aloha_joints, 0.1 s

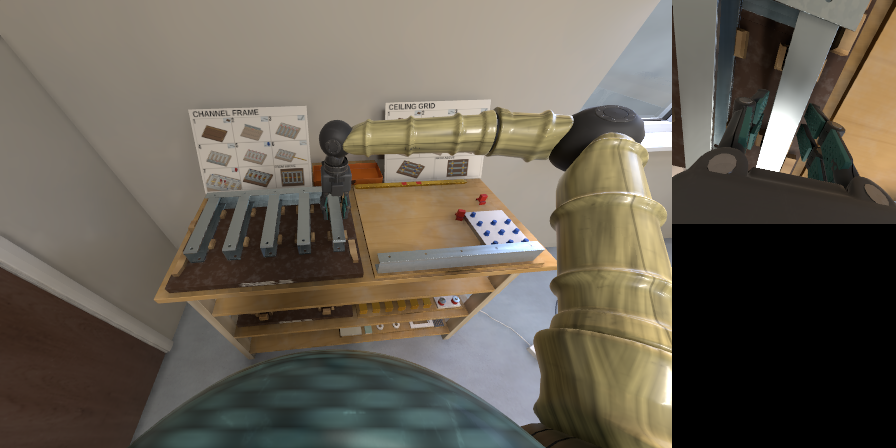R joints 105 31 78 111 102 81 -108, 655 3 76, -1 2 -100, 10 -100 -2, 49. Torso joints 554. Base. Head 0 46. Camera 131 0 553, 70 0 -72, 0 -100 0
[1.841, 0.542, 1.364, 1.934, 1.776, 1.410, -1.885, 0.44, 0.554, 0.000, 0.000, 0.000, 0.000, 0.800]

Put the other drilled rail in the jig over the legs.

[1.847, 0.543, 1.368, 1.933, 1.783, 1.415, -1.886, 0.44, 0.554, 0.000, 0.000, 0.000, 0.000, 0.799]
